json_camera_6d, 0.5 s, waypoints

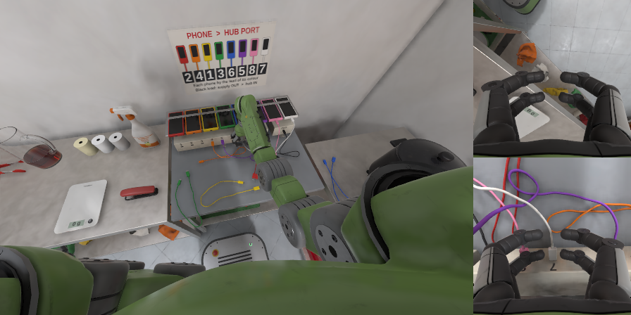R 38 -81 858, 0 52 85, -98 17 -10, 24, tips 18 -20 130, 18 20 131, -18 20 131, -18 -20 130. L -572 370 515, 0 53 85, -55 71 -44, 21, tips 18 18 131, 18 -18 130, -18 -19 130, -18 19 131. Base. Camera 736, 0 -53 -85
{"right": {"position": [0.038, -0.081, 0.858], "rotation": [0.200, 0.837, -0.509, -0.980, 0.171, -0.103], "gripper": 0.024, "thumb": [0.018, -0.020, 0.130], "index": [0.018, 0.020, 0.131], "middle": [-0.018, 0.020, 0.131], "ring": [-0.018, -0.020, 0.130]}, "left": {"position": [-0.572, 0.370, 0.515], "rotation": [0.838, 0.465, -0.285, -0.546, 0.712, -0.443], "gripper": 0.021, "thumb": [0.018, 0.018, 0.131], "index": [0.018, -0.018, 0.130], "middle": [-0.018, -0.019, 0.130], "ring": [-0.018, 0.019, 0.131]}, "base": [0.000, 0.000, 0.000]}

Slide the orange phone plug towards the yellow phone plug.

{"right": {"position": [0.031, -0.095, 0.762], "rotation": [0.293, 0.815, -0.501, -0.956, 0.248, -0.155], "gripper": 0.018, "thumb": [0.018, -0.017, 0.129], "index": [0.018, 0.015, 0.129], "middle": [-0.018, 0.015, 0.129], "ring": [-0.018, -0.015, 0.129]}, "left": {"position": [-0.572, 0.370, 0.515], "rotation": [0.838, 0.465, -0.285, -0.546, 0.712, -0.442], "gripper": 0.020, "thumb": [0.018, 0.018, 0.130], "index": [0.018, -0.018, 0.130], "middle": [-0.018, -0.019, 0.130], "ring": [-0.018, 0.019, 0.131]}, "base": [0.000, 0.000, 0.000]}
